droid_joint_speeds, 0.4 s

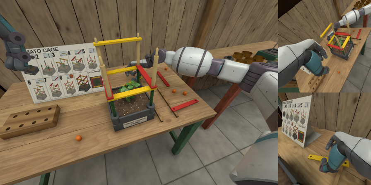R joints 91 67 -61 98 95 -40 24, 798 -317 52, -3 57 -82, 99 10 3, 23, tips 24 28 133, 25 89 135, 8 55 93. L joints 138 52 -60 131 99 -84 39, 520 76 395, 0 0 -100, -71 70 0, 36, tips 21 -30 153, 34 -86 154, 9 -86 155. Torso joints 280. Base. Head -32 43. Camera 248 -44 494, 62 -39 -68, -53 -85 0

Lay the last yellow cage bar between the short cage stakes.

[-0.13, -0.05, -0.01, -0.06, -0.01, 0.12, -0.10, 0.80, 0.000, 0.000, 0.000, 0.000, 0.000, 0.000, 0.000, 0.000, 0.000, 0.00, 0.00, 0.00, 0.00, 0.00, 0.00, 0.00, 0.70, 0.000, 0.000, 0.000, 0.000, 0.000, 0.000, 0.000, 0.000, 0.000, 0.000, 0.000, 0.000, 0.000, 0.00, 0.00]
